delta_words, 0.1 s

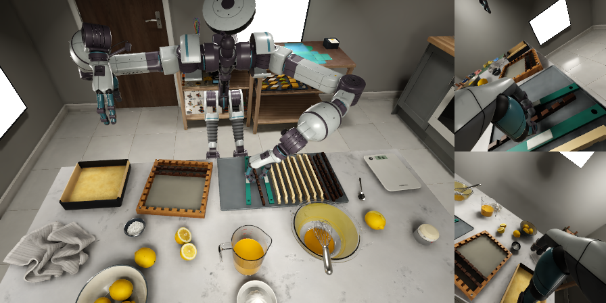R -422 550 801, -1 100 0, 10 0 -99, 119, tips 21 -14 152, 30 130 154, 6 130 155. L 138 881 750, -2 100 0, 99 3 13, 15, tips 22 -40 153, 30 -75 155, 5 -75 154. Base. Camera 913, 0 70 72, 100 0 0

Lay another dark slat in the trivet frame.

R up 1 away 1 L down 6 tipaway 0t499500500i500500500m500500500 B500500500
